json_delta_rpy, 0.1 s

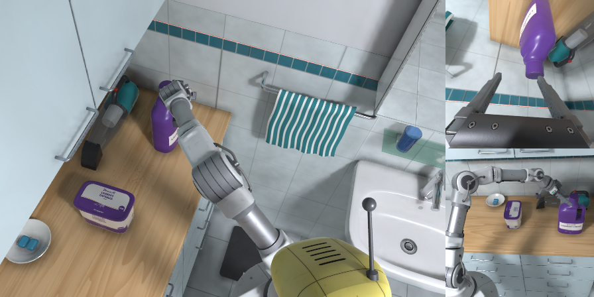R 713 6 323, 59 -34 -73, 50 86 0, 80. Camera -150 408 1388, 47 -33 -82, -47 -88 8

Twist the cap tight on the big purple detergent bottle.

{}
